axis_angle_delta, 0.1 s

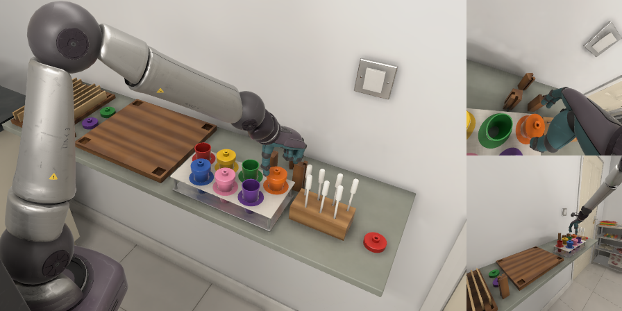R 474 -359 121, 2 -1 -100, 73 -68 2, 69, tips 15 4 125, 24 88 126, 7 88 126, -10 42 59, -22 40 54. Base. Camera -289 -422 762, 76 18 -63, 23 -97 -1

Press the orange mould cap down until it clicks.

position: 1.8 -1.6 1.1; rotation: -0.72 -0.69 0.00 5.7; gripper: 6.9; thumb: 0.0 0.0 0.0; index: 0.0 0.1 0.0; middle: -0.1 0.0 0.0; ring: 0.0 -0.1 0.4; little: 0.0 0.0 0.2
base: 0.0 0.0 0.0
